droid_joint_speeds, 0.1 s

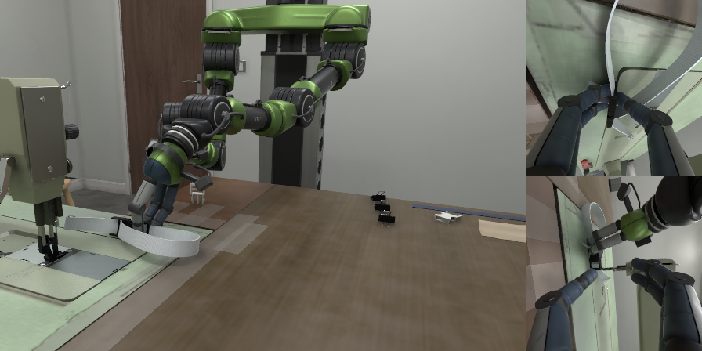R joints -15 27 97 3 -79 -3, 779 -23 88, 94 32 -11, 10 2 99, 47, tips 0 -33 145, 12 32 146, -12 32 146. L joints -11 63 34 -1 -39 -159, 897 28 26, 28 -28 -92, 96 9 26, 1, tips 0 8 144, 12 -8 146, -12 -13 147. Torso joints 382. Camera 1416 436 280, -91 -33 -24, -35 94 3

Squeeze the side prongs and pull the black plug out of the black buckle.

[0.02, 0.08, -0.14, 0.03, 0.01, -0.07, 0.62, 0.000, 0.000, 0.000, 0.000, 0.000, 0.000, 0.000, 0.000, 0.000, 0.04, 0.04, 0.03, 0.18, -0.15, 0.04, 1.00, 0.000, 0.000, 0.000, 0.000, 0.000, 0.000, 0.000, 0.000, 0.000, 0.001]
